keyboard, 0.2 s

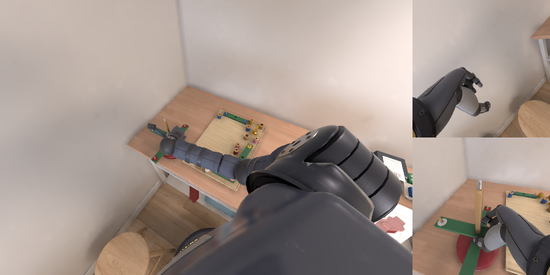R -186 671 493, -46 83 31, 54 -2 84, 15, tips 15 26 124, 18 66 126, 7 45 62, -10 43 56, -22 42 51. L -497 525 -111, -16 97 20, 62 26 -74, 26, tips 15 -18 124, 15 -75 126, 7 -44 74, -10 -40 66, -22 -39 60. Base. Head -40 54. Camera 782, 0 81 59, 100 0 0

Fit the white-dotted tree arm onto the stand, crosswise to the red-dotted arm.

R> x14 thumb -1 -15 6 index -2 14 6
